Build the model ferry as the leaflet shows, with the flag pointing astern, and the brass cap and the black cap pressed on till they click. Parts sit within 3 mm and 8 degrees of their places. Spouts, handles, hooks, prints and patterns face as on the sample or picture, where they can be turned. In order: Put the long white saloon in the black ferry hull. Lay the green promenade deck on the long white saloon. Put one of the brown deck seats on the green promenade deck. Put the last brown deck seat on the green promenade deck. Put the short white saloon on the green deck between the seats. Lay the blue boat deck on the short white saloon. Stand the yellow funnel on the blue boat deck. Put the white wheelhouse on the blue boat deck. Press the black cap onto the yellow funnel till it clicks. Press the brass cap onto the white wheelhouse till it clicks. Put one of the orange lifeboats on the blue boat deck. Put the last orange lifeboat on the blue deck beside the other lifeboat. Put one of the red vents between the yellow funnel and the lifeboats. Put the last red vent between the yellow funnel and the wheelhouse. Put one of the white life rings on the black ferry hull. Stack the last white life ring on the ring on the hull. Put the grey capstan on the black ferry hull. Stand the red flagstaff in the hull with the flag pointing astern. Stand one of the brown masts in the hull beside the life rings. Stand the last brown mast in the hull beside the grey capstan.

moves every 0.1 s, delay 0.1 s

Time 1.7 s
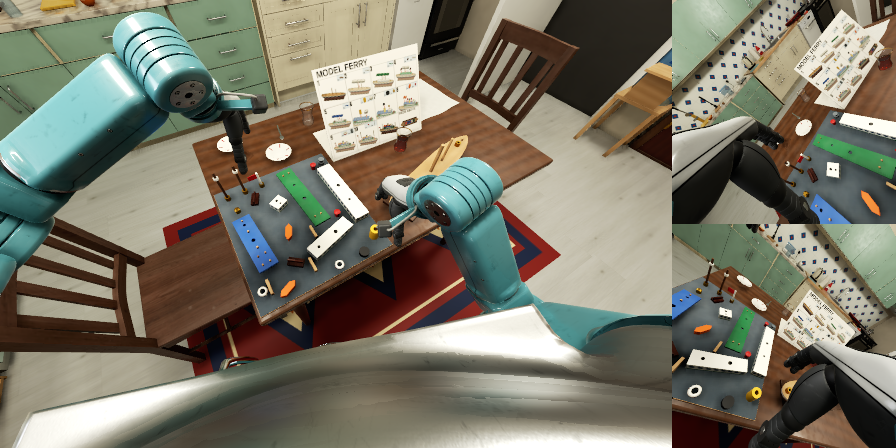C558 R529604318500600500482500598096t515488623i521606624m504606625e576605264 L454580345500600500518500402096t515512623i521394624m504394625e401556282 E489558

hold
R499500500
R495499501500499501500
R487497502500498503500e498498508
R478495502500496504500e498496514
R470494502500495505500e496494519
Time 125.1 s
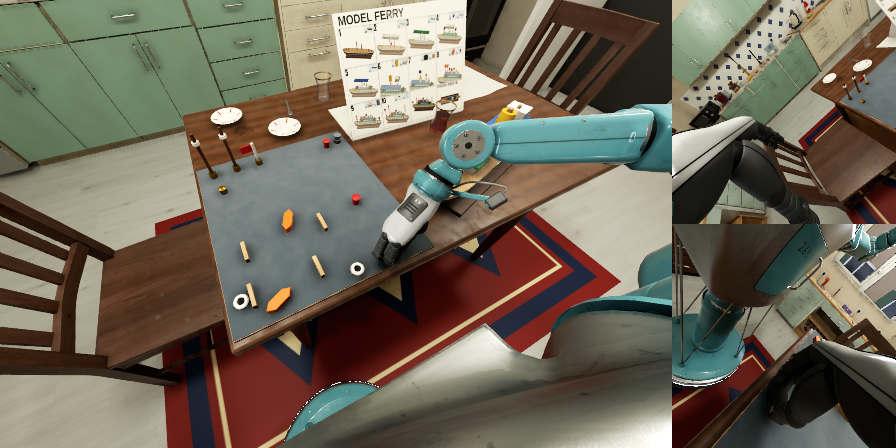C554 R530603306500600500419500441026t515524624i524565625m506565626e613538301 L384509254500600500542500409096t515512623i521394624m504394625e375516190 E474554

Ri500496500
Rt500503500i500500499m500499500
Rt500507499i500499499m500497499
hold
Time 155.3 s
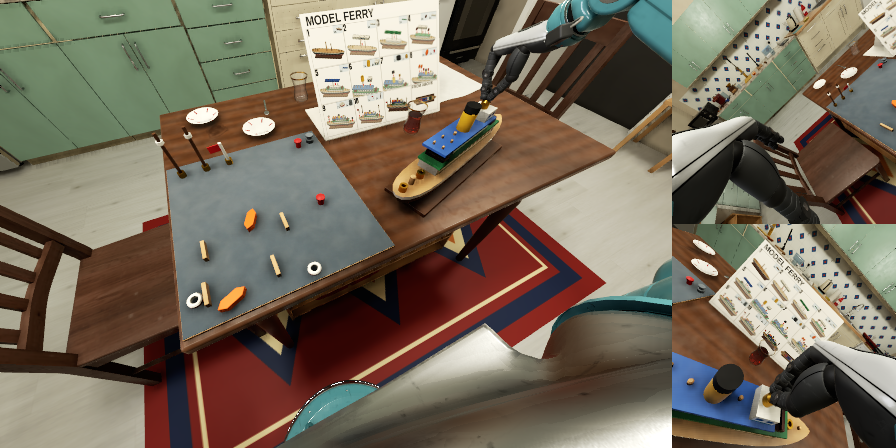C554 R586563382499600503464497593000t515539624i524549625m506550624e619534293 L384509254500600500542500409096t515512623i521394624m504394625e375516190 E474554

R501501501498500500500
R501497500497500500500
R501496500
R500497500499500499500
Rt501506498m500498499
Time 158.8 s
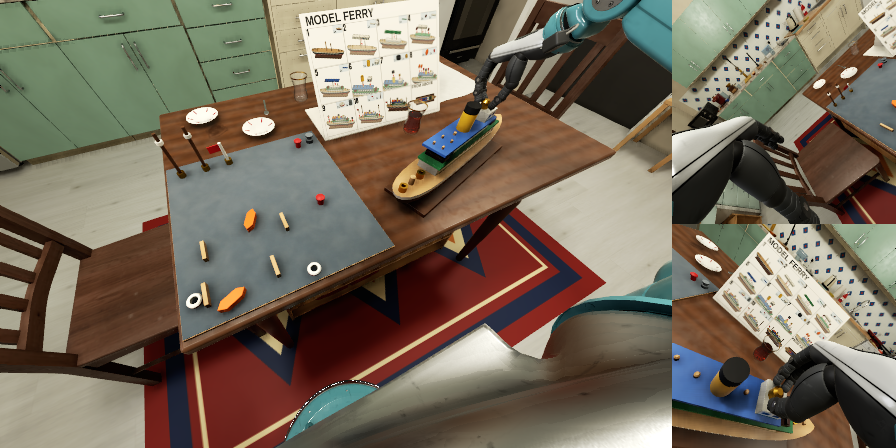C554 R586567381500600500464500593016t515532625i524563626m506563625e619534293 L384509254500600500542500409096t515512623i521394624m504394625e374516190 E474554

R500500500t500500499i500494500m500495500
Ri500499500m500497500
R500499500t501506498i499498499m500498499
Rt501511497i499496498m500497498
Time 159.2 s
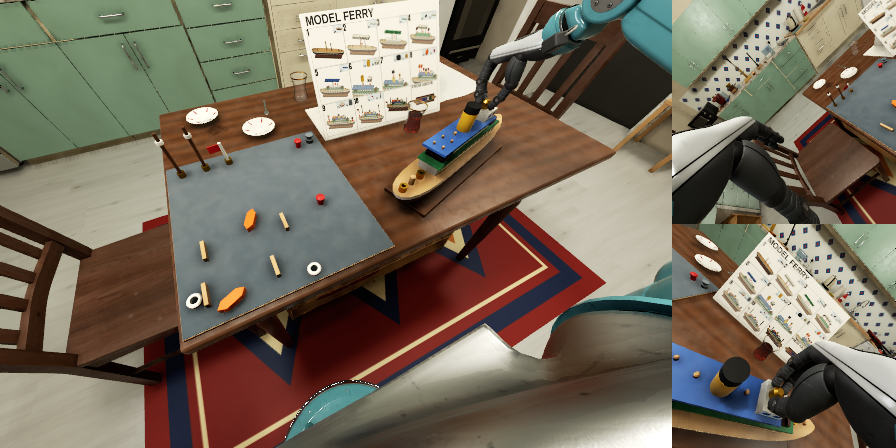C554 R586567381500600500464500593013t515532624i524560626m506560626e619534293 L384509254500600500542500409096t515512623i521394624m504394625e375516190 E474554

R500498500t501514497i498494498m500495497
R500497500
hold
hold
Ri499493498
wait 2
R500499500t500506498i499497499m500498499
R500498500t500501500i499500500m500500501
R500485500t500499500i500501500m500501500
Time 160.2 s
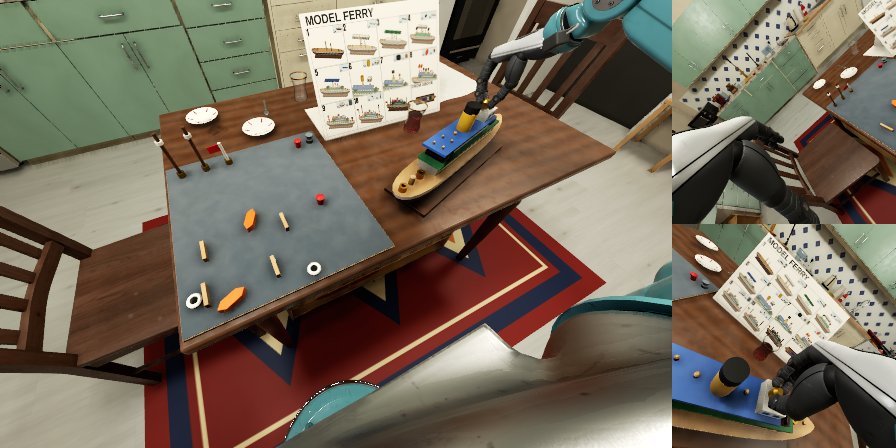C554 R586567381500600500464500593011t515534625i524560626m507560625e619534293 L384509254500600500542500409096t515512623i521394624m504394625e374516190 E474554

R497471500
R484467498500497500500t500499500i500502500m500501500
R469472497500494500500t500493500i500507500m500507500
R456489495500491500500t500491500i500509500m500509500
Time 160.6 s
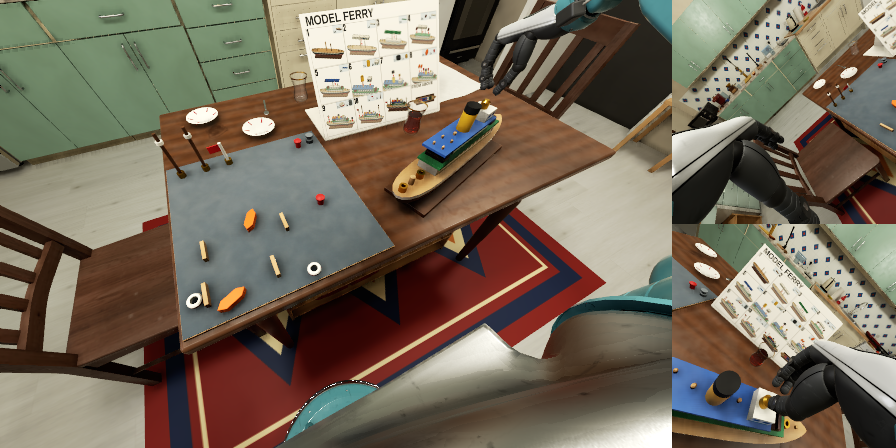C554 R584557381500600500463500593013t515533625i524561626m507561625e617533296 L384509254500600500542500409096t515512623i521394624m504394625e374516190 E474554

R449506494500489500500
R446516493500488500500
R445517493500487500500e487500515
R445517491500487500500
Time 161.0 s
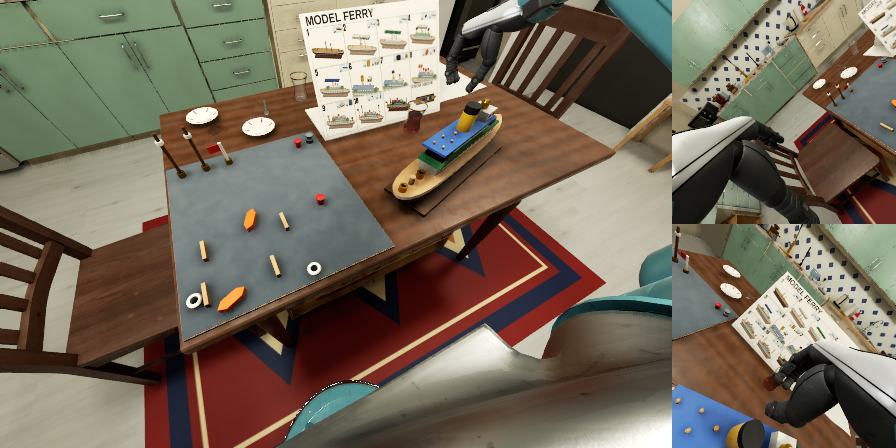C554 R564557379500600500449500586029t515525625i524569626m507569625e613533301 L384509254500600500542500409096t515512623i521394624m504394625e374516190 E474554

R446516490500487501500
R447517487500487501500
R447517486500487500500
R448517484500487500500
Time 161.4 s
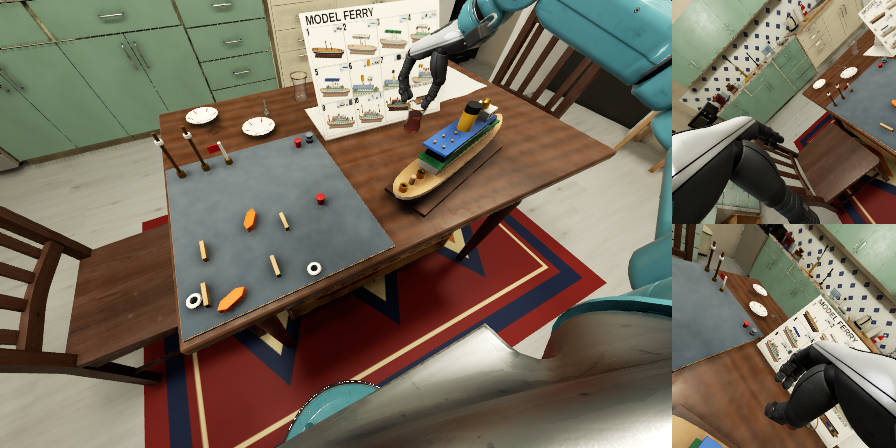C554 R541563374500600500434500575030t515524625i524570626m507570625e607534308 L384509254500600500542500409096t515512623i521394624m504394625e374516190 E474554

R448517482500487500500
R449517480500487501500
R449517479500487501500e476504515
R450517479500487500500
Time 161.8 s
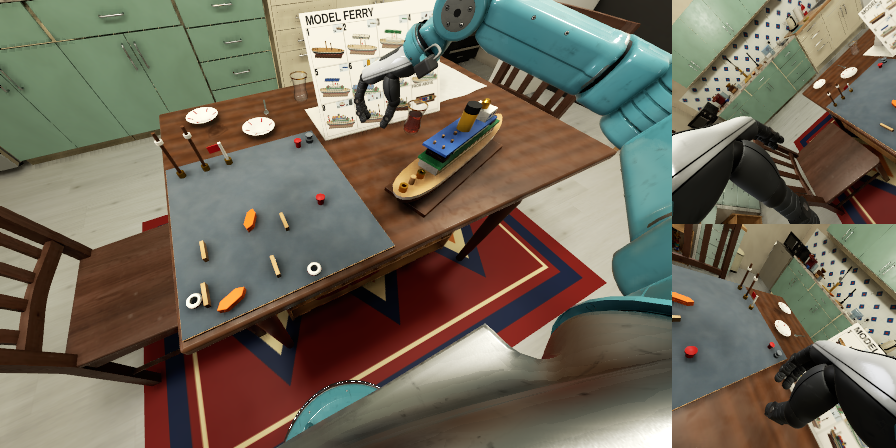C554 R517571366500600500420500560030t515524625i524570626m507570625e595537316 L384509254500600500542500409096t515512623i521394624m504394625e375516190 E474554

R450516479500487500500
R450517477500487500500
R451517476500487500500
R452517474500487500500
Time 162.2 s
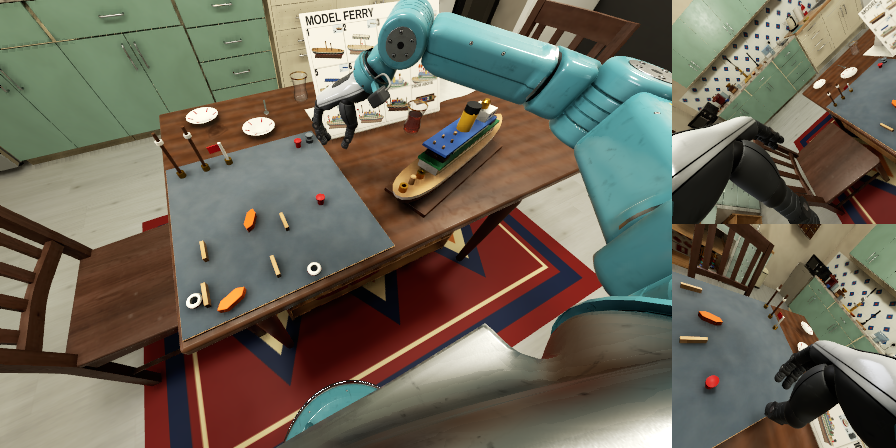C554 R498578359500600500411500546030t515524625i524570626m507570625e586540321 L384509254500600500542500409096t515512623i521394624m504394625e375516190 E474554

R453517472500488501500e467507509
R454516469500488501500e466506507
R456516467500487500500e466508505
R457516466500487500500e464509504
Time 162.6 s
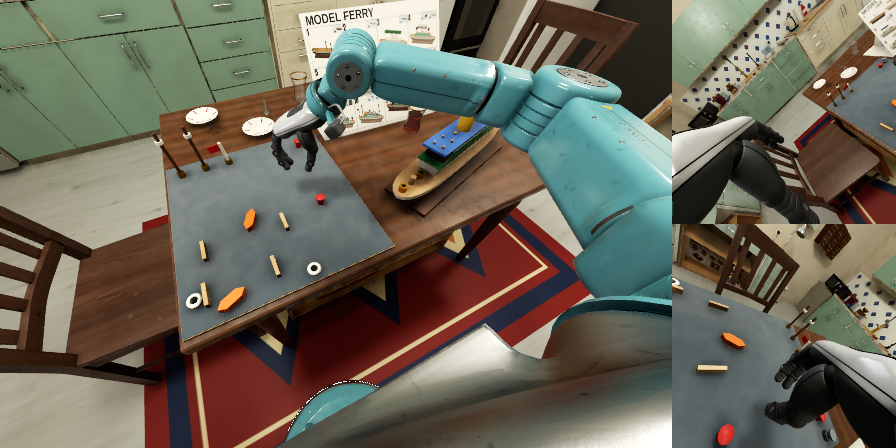C554 R478585347500600500404500529030t515524625i524570626m507570625e572543325 L384509254500600500542500409096t515512623i521394624m504394625e374516190 E474554

R458516467500487500500e464509502
R461514468500488500500e465509500
R466513472500490501500e469508498
R476515479500493501500
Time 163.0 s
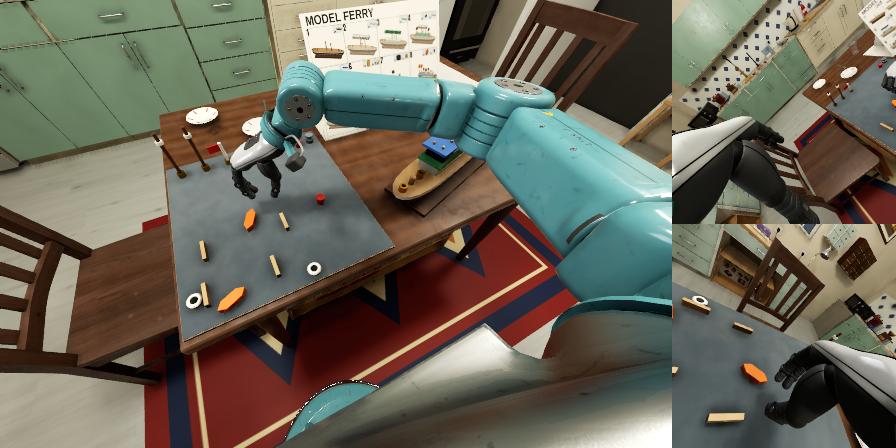C554 R461591334500600500401500511030t515524625i524570626m507570625e556547326 L384509254500600500542500409096t515512623i521394624m504394625e375516190 E474554

R486515488500496500500
R493509494500498500500
hold
R500500500
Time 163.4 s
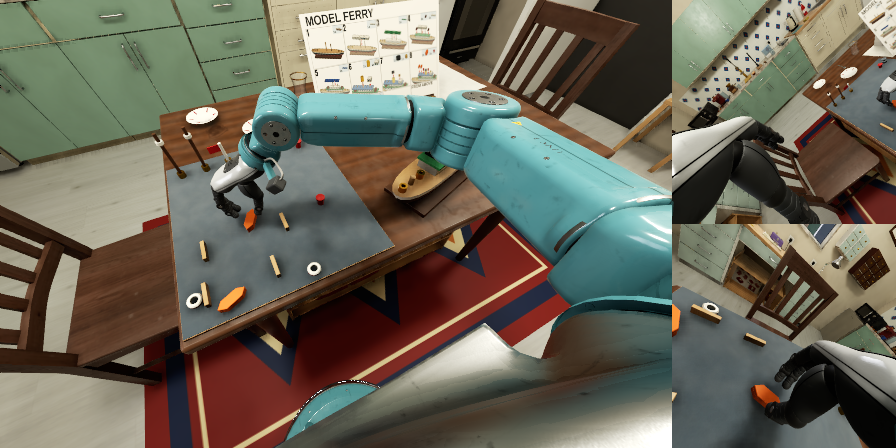C554 R453597328500600500400500504030t515524625i524570626m507570625e549550325 L384509254500600500542500409096t515512623i521394624m504394625e374516190 E474554

hold
hold
hold
R500505499500499500500
R500509499500498500500
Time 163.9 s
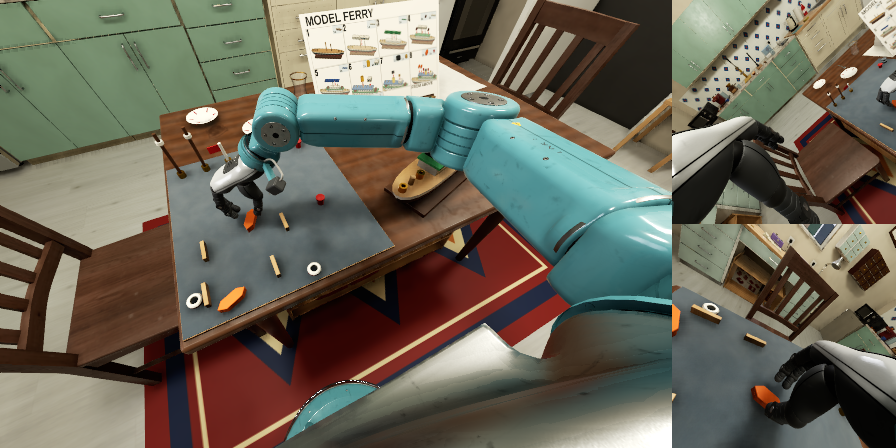C554 R453597328500600500400500503030t515524625i524570626m507570625e549550325 L384509254500600500542500409096t515512623i521394624m504394625e374516190 E474554

R500511499
R500510500t500504500i500495500m500497500
R500509500t500507500i500493500m500495500
R500507500i500493500m500495500
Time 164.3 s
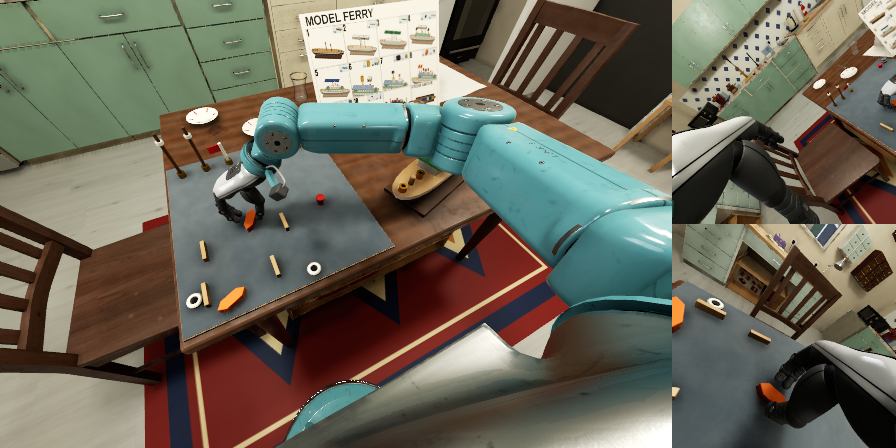C554 R453601328500600500400500502027t515526625i524568626m507568625e549552325 L384509254500600500542500409096t515512623i521394624m504394625e374516190 E474554

R500504500t500505500i500493500m500495500
Rt500505500i500493500m500495500
Rt500500499i500498499m500495500
Rt501504498i499497498m499499499
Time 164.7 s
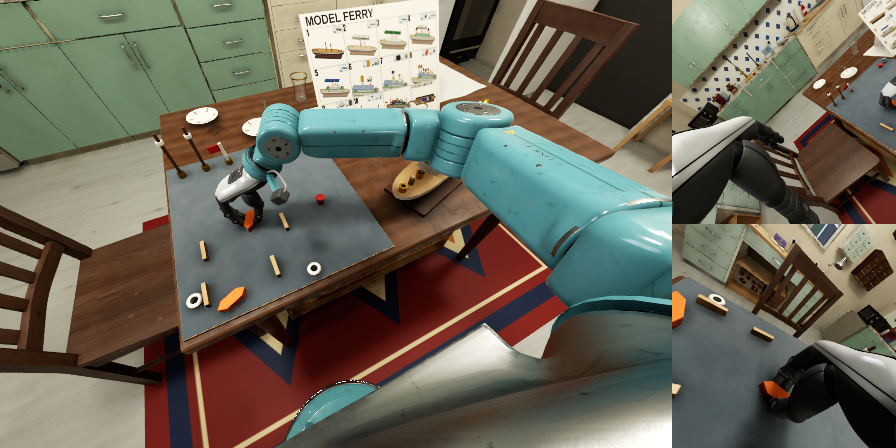C554 R453603327500600500400500502017t515530625i524561627m507563626e549553325 L384509254500600500542500409096t515512623i521394624m504394625e374516190 E474554

Rt501509497i499495498m499498498
Rt502514496i499493498m499497498
Rm500495498
Rt501513497
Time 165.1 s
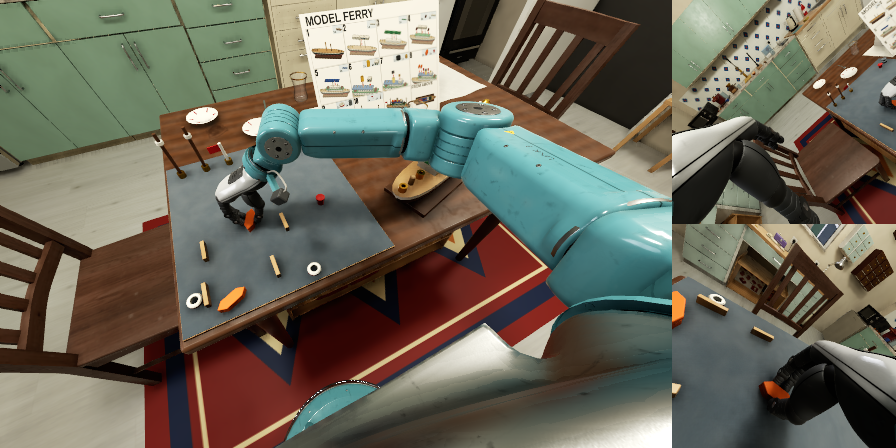C554 R453603327500600500400500502016t515531624i524561626m506563625e549553325 L384509254500600500542500409096t515512623i521394624m504394625e374516190 E474554

hold
hold
hold
R510491503500498500500
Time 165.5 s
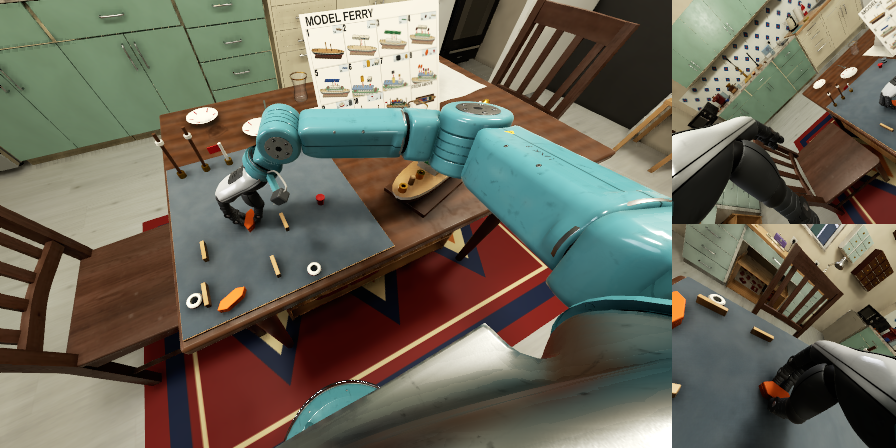C554 R453603327500600500400500502015t515531624i524561626m507563625e549553325 L384509254500600500542500409096t515512623i521394624m504394625e374516190 E474554

R521482507500496500500
R535478511499493500500
R544480513499492500500
R550482515499491500500e543490499
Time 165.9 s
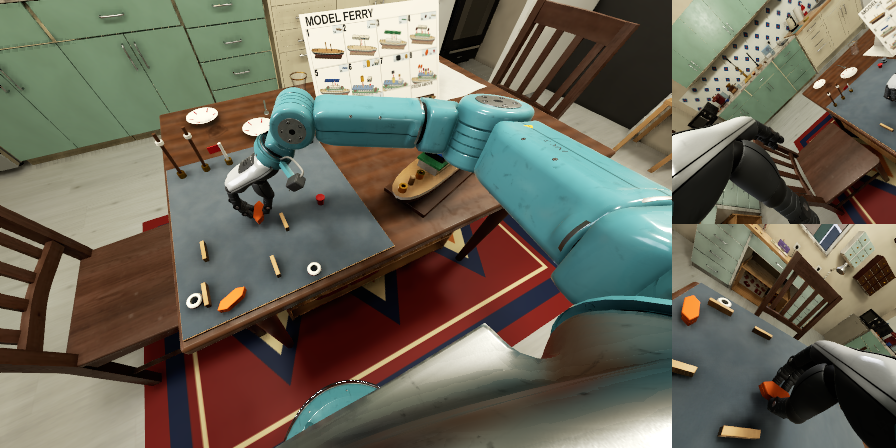C554 R464596331500600500400500495015t515531624i524561626m507563625e561550326 L384509254500600500542500409096t515512623i521394624m504394625e374516190 E474554

R551482515500491500500e542489497
R551481516500490500500
R551481516499490499500
R551482516499491499500
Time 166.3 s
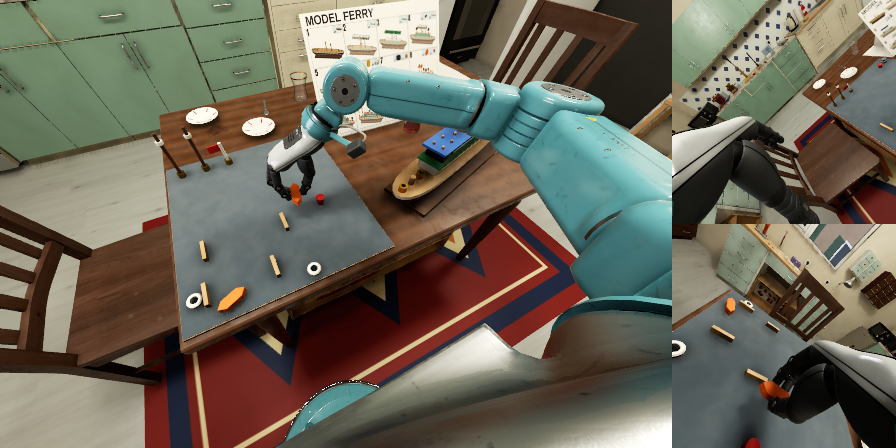C554 R482589336499600500401499483015t515531624i524561626m507563625e574546324 L384509254500600500542500409096t515512623i521394624m504394625e374516190 E474554

R551482515499491500500
R551482515499490500500
R551481516499490499500e524489490
R550481516500491499500
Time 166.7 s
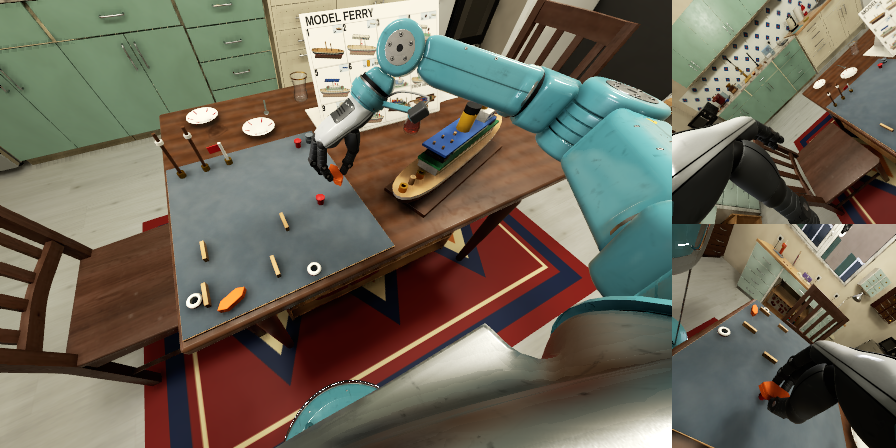C554 R506580343499600499405499468015t515531624i524561626m507563625e590543319 L384509254500600500542500409096t515512623i521394624m504394625e374516190 E474554

R550481516500491499500
R551482516499491499500
R551482516499491499500
R551482516500491500500
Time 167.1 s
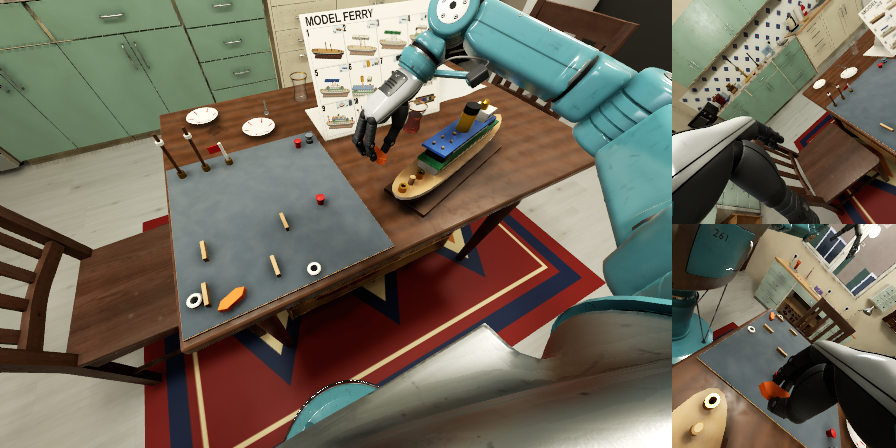C554 R527573349499600499410499456015t515531624i524561626m507563625e597540315 L384509254500600500542500409096t515512623i521394624m504394625e374516190 E474554

R551482516500491499500
R550482516500491499500
R549483516499491499500e499488501
R544492514499492499500
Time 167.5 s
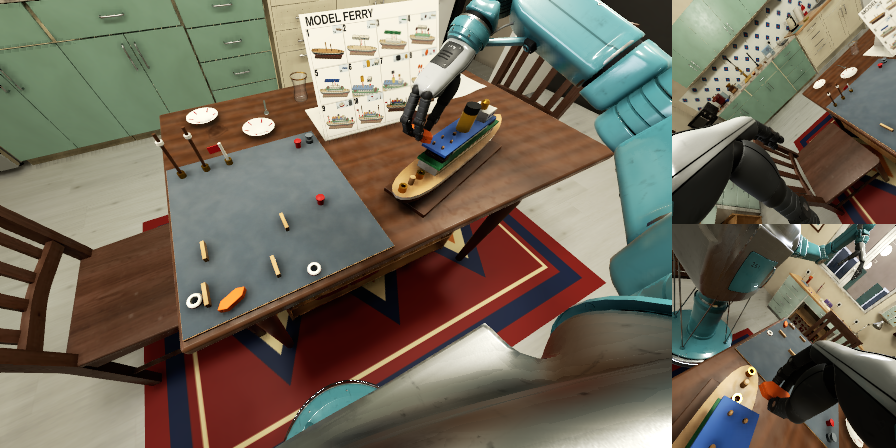C554 R548565355499600499417499445015t515531624i524561626m507563625e599536314 L384509254500600500542500409096t515512623i521394624m504394625e374516190 E474554

R536502511500494499500
R521513507
R508518503
R501514501
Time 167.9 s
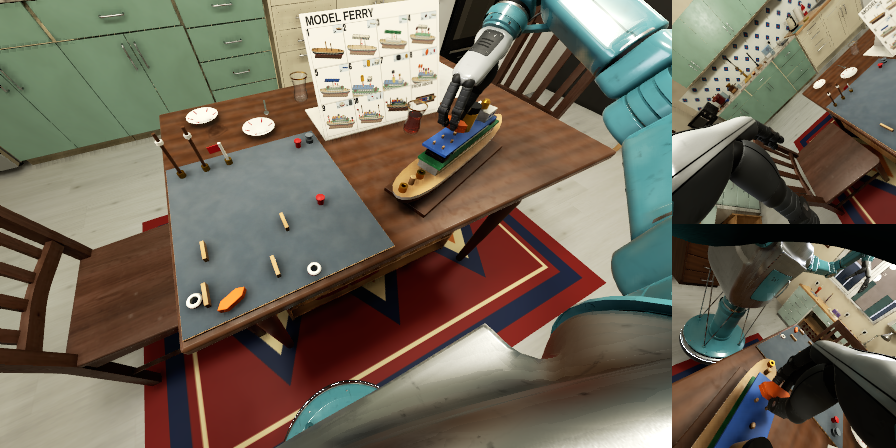C554 R561567359499600498421498439015t515531624i524561626m507563625e599537314 L384509254500600500542500409096t515512623i521394624m504394625e374516190 E474554

R500506501
Rt503512496
hold
hold
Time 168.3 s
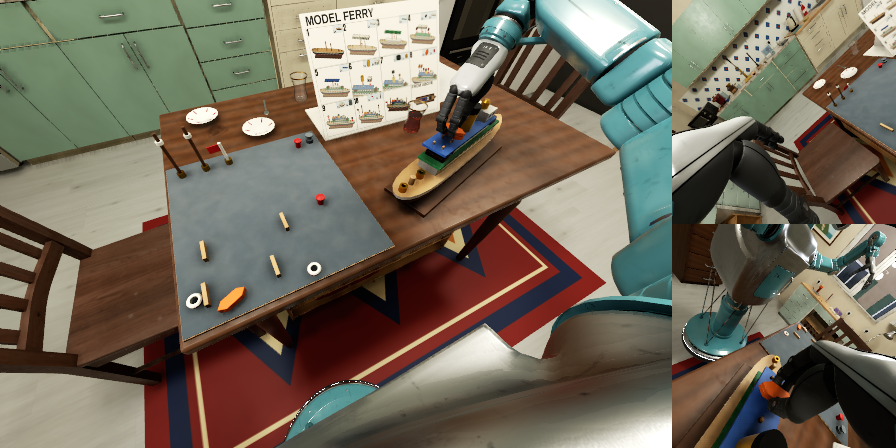C554 R561569359500600498421499439015t515531624i524561626m507563625e599537314 L384509254500600500542500409096t515512623i521394624m504394625e375516190 E474554

R499501500500501500500
R499502500500502500500
R500503500500502499500
R500504501
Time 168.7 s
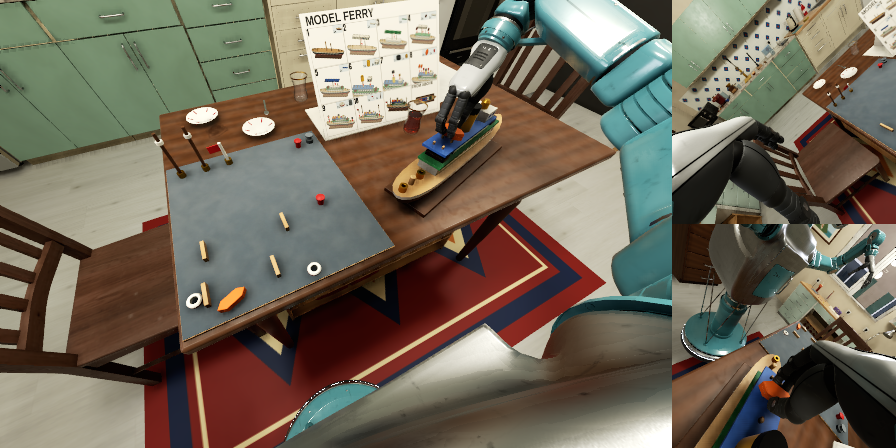C554 R561570359500600498420499440015t516531624i524561626m507563625e599537313 L384509254500600500542500409096t515512623i521394624m504394625e375516190 E474554

R500505501500501500500
R500505500
R501505499
R501506500t501512497i498492498
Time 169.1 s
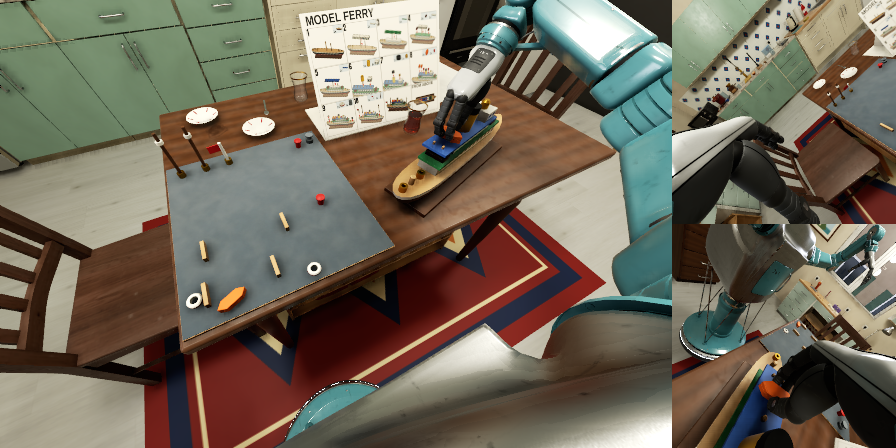C554 R561571359500600498419499441015t516531624i525561626m507563625e600538313 L384509254500600500542500409096t515512623i521394624m504394625e375516190 E474554

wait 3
R500501500
hold
Rt500506499i499496499m500498500
Rt500501500i500501500m500501500
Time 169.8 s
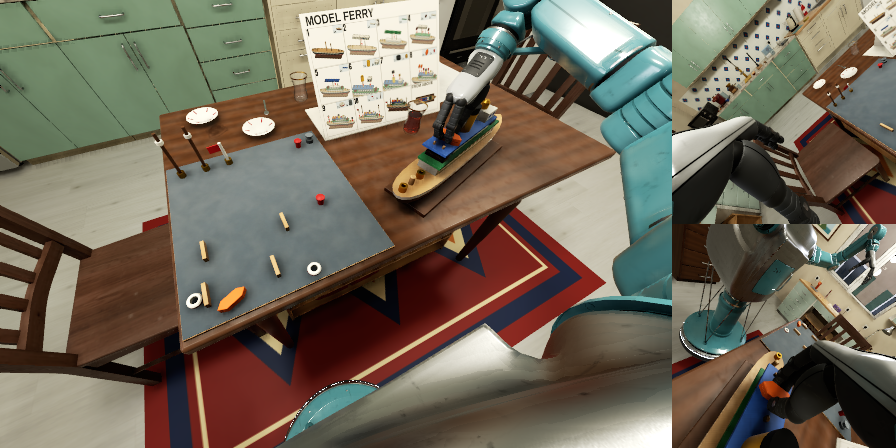C554 R561573359500600498419499441017t515530625i524561626m507563625e600538313 L384509254500600500542500409096t515512623i521394624m504394625e375516190 E474554

Rt500499500
Rt500499500i500502500m500502500
Rt500498500i500502500m500502500
Rt500497500i500503500m500503500
hold
Rt500499500i500504500m500501500
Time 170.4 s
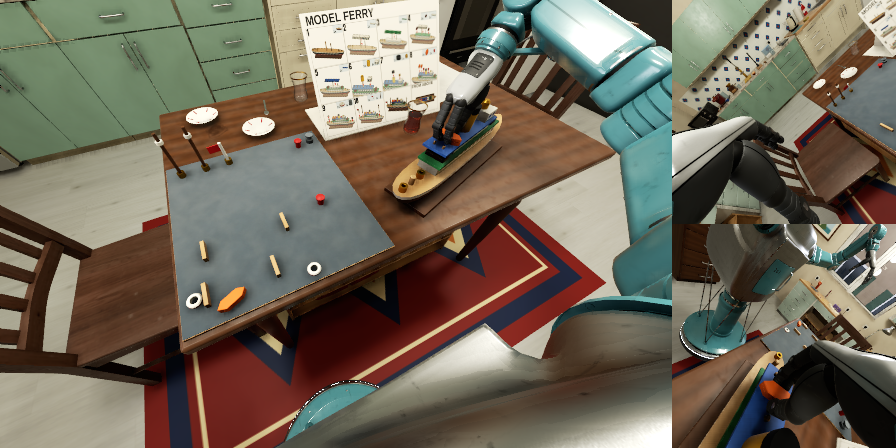C554 R561573359501600498419499441021t515528625i524564626m507565625e600538313 L384509254500600500542500409096t515512623i521394624m504394625e375516190 E474554

Ri500502499
hold
R500491500
R499476499
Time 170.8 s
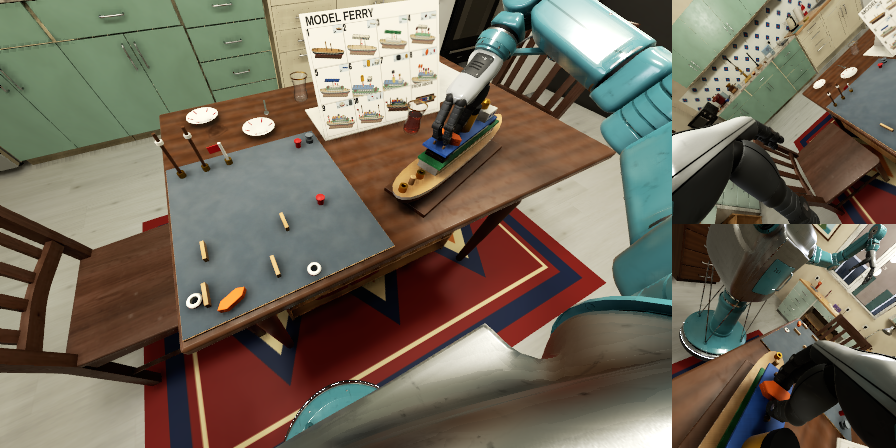C554 R561573359501600498419499441024t515527625i524567625m507566625e600538313 L384509254500600500542500409096t515512623i521394624m504394625e375516190 E474554

R489473492500503500500t500497500i500503500m500503500
R472485481500509500500
R460499472500514500500i500502500
R455508467500516500500e519501485
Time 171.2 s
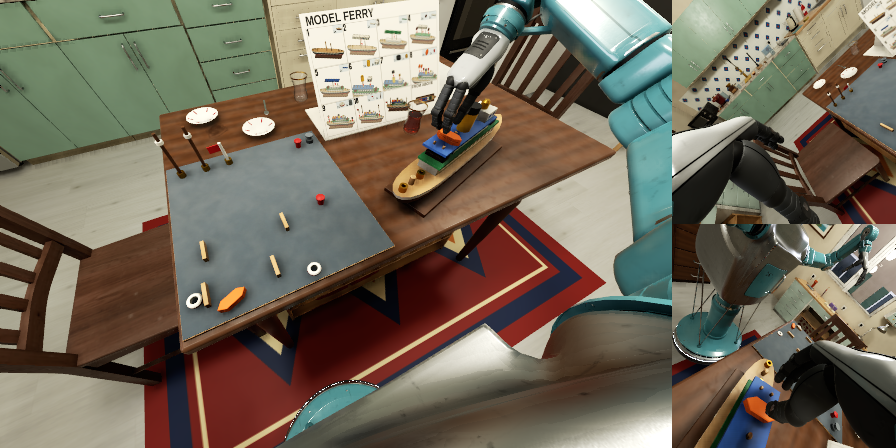C554 R556565356501600498416500446028t515525625i524569625m507568625e602537312 L384509254500600500542500409096t515512623i521394624m504394625e375516190 E474554

R454513466500517501500
R454515465499517501500
R454515466499517501500
R454515466500517501500
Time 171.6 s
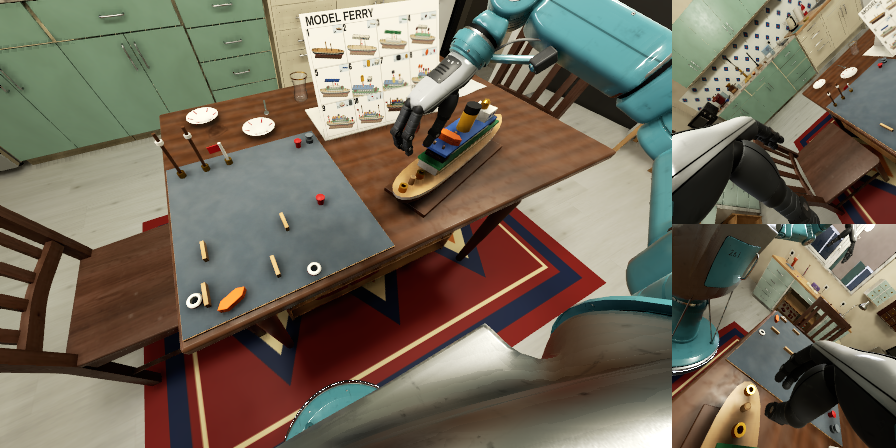C554 R535570340501600498405500470030t515524625i524569625m507569625e608538306 L384509254500600500542500409096t515512623i521394624m504394625e374516190 E474554

R453515466500518501500
R453514466500518501500
R453514466500517501500e486502512
R453515466500517501500
